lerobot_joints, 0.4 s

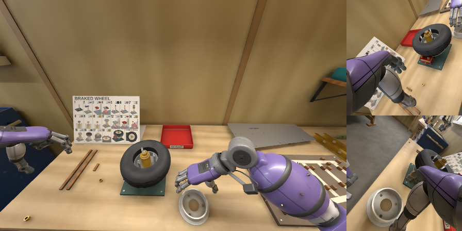R joints 52 43 -40 121 76 -79 -33, 366 -77 921, 0 0 -100, 3 100 0, 96, tips 15 -18 119, 21 112 121, 4 112 122, -12 113 118. L joints 60 109 -45 116 120 -46 -31, 381 389 1068, 0 0 -100, -82 57 0, 75, tips 15 -2 125, 24 -92 126, 7 -92 126, -10 -40 66. Torso joints 465. Base. Head 1 33. Camera 160 2 1373, 84 2 -54, 2 -100 0
{"right_j1.pos": 52.2, "right_j2.pos": 42.8, "right_j3.pos": -40.2, "right_j4.pos": 121.5, "right_j5.pos": 75.7, "right_j6.pos": -78.6, "right_j7.pos": -33.4, "right_grip.pos": 100, "right_thumb_x.pos": 15.3, "right_thumb_y.pos": -18.2, "right_thumb_z.pos": 119.3, "right_index_x.pos": 21.1, "right_index_y.pos": 111.7, "right_index_z.pos": 121.2, "right_middle_x.pos": 4.2, "right_middle_y.pos": 112.2, "right_middle_z.pos": 122.2, "right_ring_x.pos": -12.3, "right_ring_y.pos": 112.9, "right_ring_z.pos": 118.2, "left_j1.pos": 60.5, "left_j2.pos": 108.7, "left_j3.pos": -44.8, "left_j4.pos": 115.9, "left_j5.pos": 119.9, "left_j6.pos": -46.2, "left_j7.pos": -31.3, "left_grip.pos": 78, "left_thumb_x.pos": 15.4, "left_thumb_y.pos": -2.1, "left_thumb_z.pos": 124.5, "left_index_x.pos": 24.2, "left_index_y.pos": -91.7, "left_index_z.pos": 125.7, "left_middle_x.pos": 6.5, "left_middle_y.pos": -91.6, "left_middle_z.pos": 125.6, "left_ring_x.pos": -9.8, "left_ring_y.pos": -40.0, "left_ring_z.pos": 65.7, "t1.pos": 465.1, "forward.pos": 0.0, "left.pos": 0.0, "turn_left.pos": 0.0, "pan.pos": 1.1, "tilt.pos": 32.8}

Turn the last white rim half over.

{"right_j1.pos": 45.2, "right_j2.pos": 43.4, "right_j3.pos": -42.8, "right_j4.pos": 120.1, "right_j5.pos": 70.1, "right_j6.pos": -72.1, "right_j7.pos": -37.6, "right_grip.pos": 100, "right_thumb_x.pos": 15.3, "right_thumb_y.pos": -18.1, "right_thumb_z.pos": 119.0, "right_index_x.pos": 21.0, "right_index_y.pos": 111.9, "right_index_z.pos": 121.1, "right_middle_x.pos": 4.2, "right_middle_y.pos": 112.2, "right_middle_z.pos": 122.3, "right_ring_x.pos": -12.4, "right_ring_y.pos": 113.0, "right_ring_z.pos": 118.6, "left_j1.pos": 60.5, "left_j2.pos": 108.7, "left_j3.pos": -44.7, "left_j4.pos": 115.9, "left_j5.pos": 119.9, "left_j6.pos": -46.2, "left_j7.pos": -31.3, "left_grip.pos": 77, "left_thumb_x.pos": 15.4, "left_thumb_y.pos": -2.1, "left_thumb_z.pos": 124.5, "left_index_x.pos": 24.2, "left_index_y.pos": -91.8, "left_index_z.pos": 125.7, "left_middle_x.pos": 6.5, "left_middle_y.pos": -91.8, "left_middle_z.pos": 125.6, "left_ring_x.pos": -9.8, "left_ring_y.pos": -40.1, "left_ring_z.pos": 65.1, "t1.pos": 465.0, "forward.pos": 0.1, "left.pos": 0.1, "turn_left.pos": 0.0, "pan.pos": 1.3, "tilt.pos": 32.7}
